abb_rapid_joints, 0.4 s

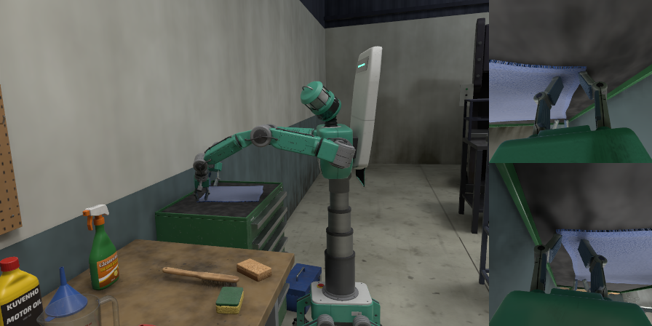R joints 98 13 59 43 -45 -62 -53, 723 -155 83, 12 35 -93, -95 32 0, 31. L joints 110 -7 1 47 26 -55 -76, 717 129 76, 14 -35 -93, 94 35 0, 30. Torso joints 362. Base. Camera 213 2010 594, 14 -97 -17, -99 -13 -5
T_ROB_R: MoveAbsJ [98.4,12.9,58.8,43.1,-44.8,-62.3,-53.0], vmax, fine, tool0;
T_ROB_R: g_MoveTo 30.8;
T_ROB_L: MoveAbsJ [109.8,-7.3,0.9,46.7,25.9,-54.5,-75.7], vmax, fine, tool0;
T_ROB_L: g_MoveTo 30.3;
Set_torso [362.2];
Set_base [0.0,0.0,0.0];

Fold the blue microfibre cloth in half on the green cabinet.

T_ROB_R: MoveAbsJ [97.7,12.2,58.9,41.6,-44.7,-62.6,-53.5], vmax, fine, tool0;
T_ROB_L: MoveAbsJ [108.9,-7.1,1.1,46.3,25.9,-54.4,-75.8], vmax, fine, tool0;
T_ROB_L: g_MoveTo 27.7;
Set_base [-0.1,-0.1,0.0];
